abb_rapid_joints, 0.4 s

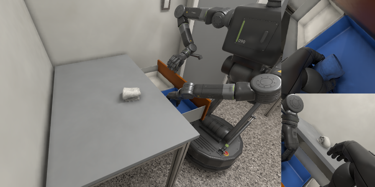R joints -7 91 -59 138 -70 -58 120, 305 -295 220, 62 5 -78, 75 26 61, 82, tips 15 -2 125, 21 95 126, 4 95 125, -13 95 122, -27 96 107. L joints 63 1 -97 60 95 -41 -48, 416 -144 61, -1 0 -100, 11 99 0, 16, tips 15 -32 124, 21 -63 125, 4 -63 125, -12 -58 122, -27 -60 110. Torso joints 286. Base. Camera 974 323 707, -42 -66 -62, -84 54 0
T_ROB_R: MoveAbsJ [-7.0,91.1,-59.4,137.7,-69.8,-58.0,120.5], vmax, fine, tool0;
T_ROB_R: g_MoveTo 81.8;
T_ROB_R: Set_thumb [15.2,-1.6,124.6];
T_ROB_R: Set_index [21.2,95.4,125.6];
T_ROB_R: Set_middle [4.2,95.1,125.4];
T_ROB_R: Set_ring [-12.6,95.2,121.7];
T_ROB_R: Set_little [-27.3,95.7,106.6];
T_ROB_L: MoveAbsJ [63.0,0.8,-96.5,59.9,95.1,-41.0,-47.9], vmax, fine, tool0;
T_ROB_L: g_MoveTo 15.8;
T_ROB_L: Set_thumb [15.1,-32.0,124.1];
T_ROB_L: Set_index [21.4,-62.7,125.1];
T_ROB_L: Set_middle [3.9,-62.9,125.1];
T_ROB_L: Set_ring [-12.5,-58.3,122.0];
T_ROB_L: Set_little [-27.3,-59.5,109.7];
Set_torso [286.1];
Set_base [0.0,0.0,0.0];

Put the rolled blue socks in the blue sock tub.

T_ROB_R: MoveAbsJ [4.8,92.3,-43.5,130.7,-42.2,-28.8,103.9], vmax, fine, tool0;
T_ROB_R: g_MoveTo 96.0;
T_ROB_R: Set_thumb [15.2,-12.4,123.5];
T_ROB_R: Set_index [21.2,105.6,124.6];
T_ROB_R: Set_middle [4.3,106.2,125.4];
T_ROB_R: Set_ring [-12.6,106.9,121.7];
T_ROB_R: Set_little [-28.0,104.0,102.7];
T_ROB_L: MoveAbsJ [57.0,-4.1,-92.3,49.7,93.3,-41.6,-55.0], vmax, fine, tool0;
T_ROB_L: g_MoveTo 17.3;
T_ROB_L: Set_thumb [15.1,-30.0,124.1];
T_ROB_L: Set_index [21.4,-63.6,125.0];
T_ROB_L: Set_middle [3.9,-63.8,125.1];
T_ROB_L: Set_ring [-12.5,-59.6,122.0];
T_ROB_L: Set_little [-27.8,-61.5,109.7];
